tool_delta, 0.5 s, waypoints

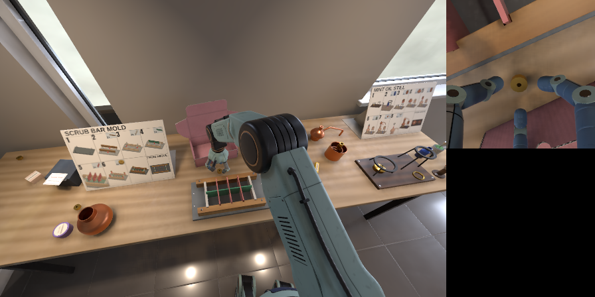R -21 703 467, 1 100 0, -71 1 70, 49, tips 0 -33 147, 28 16 147, -28 16 147. Base. Head 8 50. Camera 746, 0 77 64, 100 0 0

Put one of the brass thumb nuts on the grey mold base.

R501497533500500500501t500500500i501500500m500500500 B500500500
